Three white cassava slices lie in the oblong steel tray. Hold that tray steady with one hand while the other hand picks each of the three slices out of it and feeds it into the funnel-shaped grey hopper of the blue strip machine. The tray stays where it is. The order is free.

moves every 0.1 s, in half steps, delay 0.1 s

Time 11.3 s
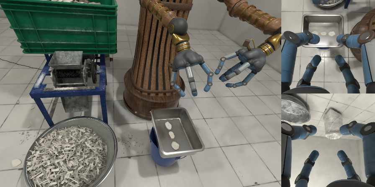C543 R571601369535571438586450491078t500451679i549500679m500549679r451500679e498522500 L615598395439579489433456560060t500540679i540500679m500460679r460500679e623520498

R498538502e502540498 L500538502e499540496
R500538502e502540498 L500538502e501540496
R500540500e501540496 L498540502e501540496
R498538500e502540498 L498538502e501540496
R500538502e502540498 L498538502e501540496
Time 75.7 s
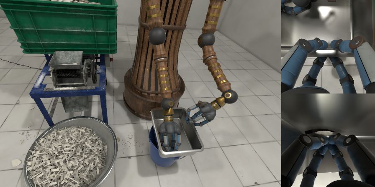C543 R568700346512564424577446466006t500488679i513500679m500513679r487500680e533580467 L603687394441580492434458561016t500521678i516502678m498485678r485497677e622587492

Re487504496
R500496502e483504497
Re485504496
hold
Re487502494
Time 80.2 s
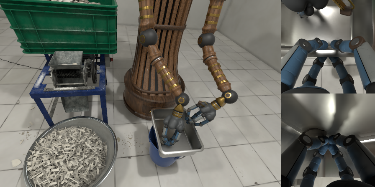C543 R566700362485586452549464420006t500488679i513500680m500513679r487500680e521582463 L603686394441580492434458561016t500521678i516502678m498485678r485497677e622587492

R519498515508490497500
R519498515508486499500
R517498513508482499500
R515500514506480499500
R514498512504478497500
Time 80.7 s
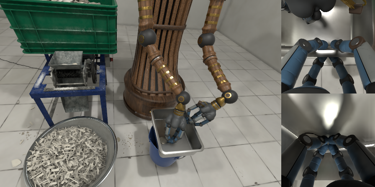C543 R571700366493590456560469426006t500488679i513500680m500513679r487500680e519583465 L603686394441580492434458561016t500521678i516502678m498485678r485497677e622587492

R514498510504478499500
R514498508504480499500
R511496506502482500500e487500494
R507488503e485500495
R502480498500500500500
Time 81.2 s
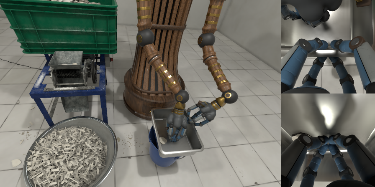C543 R575699368500591458571471436006t500488679i513500680m500513679r487500680e515584466 L603686394441580492434458561016t500521678i516502678m498485678r485497677e622587492

R500482500502506500500
R494486503502512498500t500497500i502500499m500502499r498500499
R492488503502518498500t500491500i508500499m500508499r492500499
R490490504502522500500t500485501i513500500m500513500r487500500
R492488503502528500500t500483500i518500500m500518500r483500500
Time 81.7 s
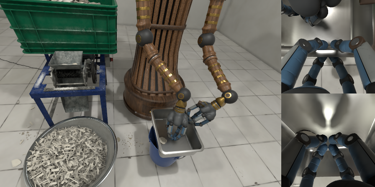C543 R573695368495591460562471427020t500479679i519500678m500519678r481500678e515584467 L603686394441580492434458561016t500521678i516502678m498485678r485497677e622587492

R491490508502532500500t500483500i519500501m500519501r481500501
R489492508502532500500t500483499i519500500m500519500r481500500
R487494508502532500500t500483500i519500501m500519501r481500501
R489496508502532500500t500488500i514500500m500514500r486500500
R491498506502530502500
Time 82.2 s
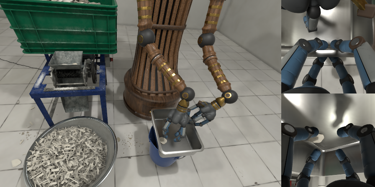C543 R570694371484592465536472411074t500453679i546500679m500546679r454500679e518583465 L603686394441580492434458561016t500521678i516502678m498485678r485497677e622587492

R491500506502526502500
R493500505502522500500
R493500505502518500500
R496500503500512500500
R498500502500506500500
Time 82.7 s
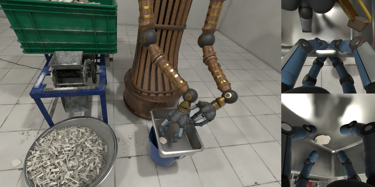C543 R568694372478593470518473405079t500451679i549500679m500549679r450500679e521582462 L603686394441580492434458561016t500521678i516502678m498485678r485497677e622587492

hold
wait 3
R498498500
R496500501
R498500500
hold
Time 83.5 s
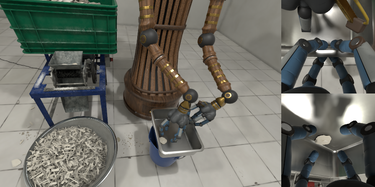C543 R568695372477593470517474405079t500451679i549500679m500549679r450500679e521582462 L603686394441580492434458561016t500521678i516502678m498485678r485497677e622587492

hold
Rt500501500i499500500r501500500
R500498500501504496500t500502499i497500499m500497499r503500499
R502496498503510493500t500506498i492500498m500492498r508500498
R502496498505514491500t500501500i498500500m500498500r502500500e511496492
R504496497506516489500t500503500i495500499m500496499r505500499e518496497
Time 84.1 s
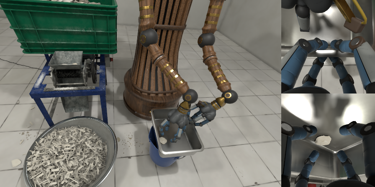C543 R568694371479594473512475404071t500455678i545500678m500545678r455500678e522581461 L603686394441580492434458561016t500521678i516502678m498485678r485497677e622587492

R505496495508520486500t500497501i503500501m500503501r497500501e524496498
R505494493508522486500i503500501r497500501e530494499
R503494495510522486500e530492499
R503496495509524484500e530490495
R501498496509526484500e529488493
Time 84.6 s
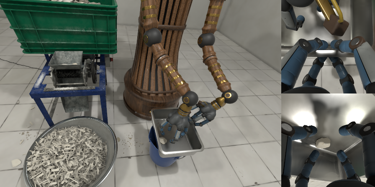C543 R570694370487598484489483402075t500452679i547500679m500547678r453500679e529580461 L603686394441580492434458562016t500521678i516502678m498485678r485497677e622587492

R501498494509526484500e529488491
R499498494507524485500e527488489
R495500495507524485500e524486488
R493502493509524484500e524486484
R491504493509524484500e521486480
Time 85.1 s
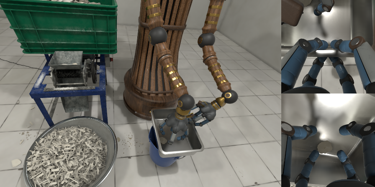C543 R570694369500600495464495407076t500452679i547500679m500547678r453500679e536577459 L603686394441580492434458561016t500521678i516502678m498485678r485497677e622587492

R491502493507524485500e517488481
R491502495508522486500e515486479
R493502495508518488500e510486478
R493502495507516491500
R495500497505512493500
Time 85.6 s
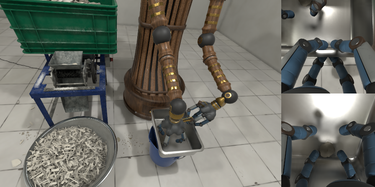C543 R568696367514599501446509417076t500452679i547500679m500547678r453500679e538574455 L603686394441580492434458561016t500521678i516502678m498485678r485497677e622587492

R496500499503510493500
hold
R498498500
hold
hold
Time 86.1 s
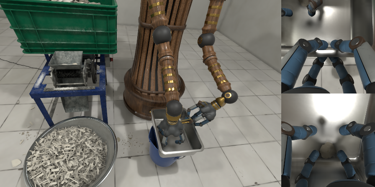C543 R568696367517598503441512420076t500452679i547500679m500547678r453500679e538574454 L603686394441580492434458561016t500521678i516502678m498485678r485497677e622587492

R498506500e508490486
R496514501e509486480
R496514501500500502500e504488479
R496512501e503490481
R498508500e503490483
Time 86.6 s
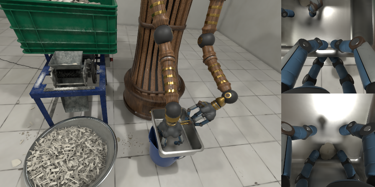C543 R567699367517599503441512420076t500452679i547500679m500547678r452500679e540571450 L603686394441580492434458561016t500521678i516502678m498485678r485497677e622587492

R498506502e504490485
hold
hold
hold
Rt500504500i495500500m500496500r505500500
hold
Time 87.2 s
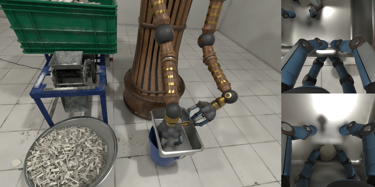C543 R567700367516599503441512420074t500453679i547500679m500547678r453500679e541571449 L603686394441580492434458561016t500521678i516502678m498485678r485497677e622587492

Rt500504500i495500500m500496500r505500500
Rt500504500i495500500m500496500r505500500
Rt500504500i495500500m500496500r505500500
Rt500504500i495500500m500496500r505500500
Rt500504500i495500500m500496500r505500500
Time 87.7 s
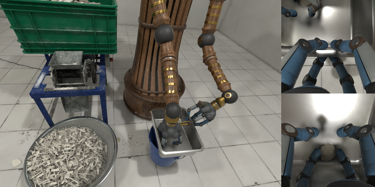C543 R567700367516599503441512420061t500460678i539500679m500541678r461500679e541571449 L603686394441580492434458561016t500521678i516502678m498485678r485497677e622587492

Rt500504500i495500500m500496500r505500500
Rt500504500i495500500m500496500r506500500
Rt500504501i495500500m500496501r506501500
Rt500504501i495500500m500496501r506501500
Rt500505500i495500500m500495500r507501499
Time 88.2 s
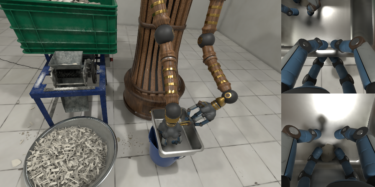C543 R567700367516599503441512420050t500466679i532500679m501536680r468500680e541571449 L603686394441580492434458561016t500521678i516502678m498485678r485497677e622587492

Rt500506499i494500499m499493499r507500499
Rt500506499i494500499m499493499r507500499
Rt500505500i495500500m499494500r505500500
Rt500504500i496500500m500495500r505500500
Rt500504500i496500500m500495500r505500500
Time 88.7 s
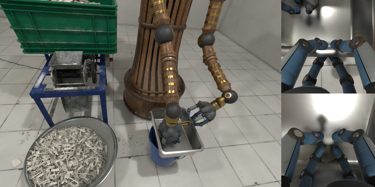C543 R567700367516599503441512420034t500474679i524500679m500527679r476500679e541571449 L603686394441580492434458561016t500521678i516502678m498485678r485497677e622587492

Rt500505500i495500500m500494500r505500500
Ri495500500m500495500r505500500
Rt500504500i495500500m500494500r506500500
Rt500505500i495500500m500494500r506500500
Ri495500500m500494500r506500500
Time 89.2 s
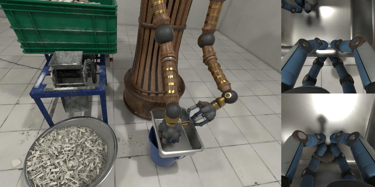C543 R567700367516599503441512420019t500481679i518500679m500519679r484500679e541571449 L603686394441580492434458561016t500521678i516502678m498485678r485497677e622587492

Rt500505500i495500500m500494499r506500499
Rt500505500i495500500m500494499r506500499
Rt500505500i494500500m500494500r506500500
Rt500505500i494500500m500495500r505500500
Rt500506499i494500499m500494499r505500499
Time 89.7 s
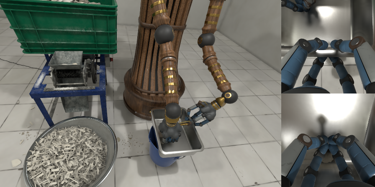C543 R567700367516599503441512420007t500487680i512500680m500513680r490500681e541571449 L603686394441580492434458561016t500521678i516502678m498485678r485497677e622587492

Rt500507499m500492498
Rt500504498i494500497m500494497r506500497
Rt500506496i491500495m500491495r510500495
R500496500t500506496i490500495m500490495e507494495
R500494500e511492494
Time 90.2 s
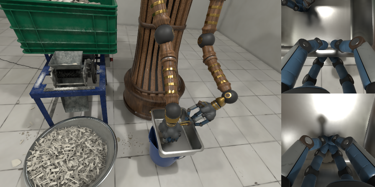C543 R567700367516599503441512420005t500488680i510500680m500512681r490500681e541571449 L603686394441580492434458561016t500521678i516502678m498485678r485497677e622587492

R500492500e510492496
R498490502m500491495r508500495e510494500
R498486502t500506497e511496504
R500478502e516498509
R500464502i491499496m501492496r508500496e520500521
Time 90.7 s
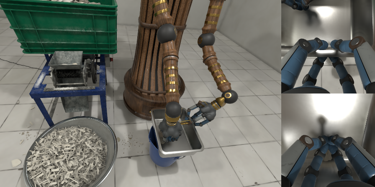C543 R567697367517599503441512420004t500488680i510500680m500512681r490500680e545570451 L603686394441580492434458561016t500521678i516502678m498485678r485497677e622587492

R500448502i492499496r508499496
R498434500t500505497
R498424500
R494422503
R485426509m501493496r507500496
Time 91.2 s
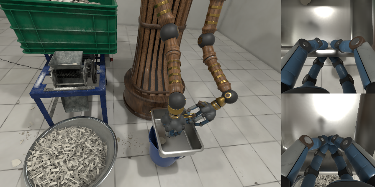C543 R566679367516599502441511420005t500487680i510499681m500512681r490499680e550572463 L603686394441580492434457561016t500521678i516502678m498485678r485497677e622587492

R476440512
R472458513i492500496
R477478510t500505497
R491490506m502493496
Ri493501496
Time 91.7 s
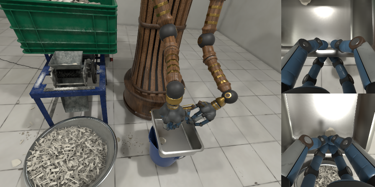C543 R561669369517599502441512420005t500487680i510499681m500512680r490500680e550574469 L603686394441580492434458561016t500521678i516502678m498485678r485497677e622587492

Rr507501496
R498500500i493500496m501493496
R500502500498500502500t500500498i498500497m501498497r501501498
R506506499499500504500t500482501i517500501m501517501r482501501
R510512500499500506500t500461502i534500501m501534500r466501501
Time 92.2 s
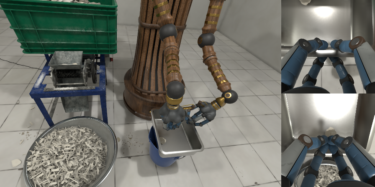C543 R562670369515599502441511420012t500483679i512499680m501515679r488500679e550574469 L603686394441580492434458561016t500521678i516502678m498485678r485497677e622587492

R514516498499500508500t500461501i544500501m500535500r456500501
R515520495498500511500t500474498i533500499m500531499r467500499
R517522495498502513500t500491497i518500498m499518499
R518526497498502511500m499509499
R514532498497500509500r498500499
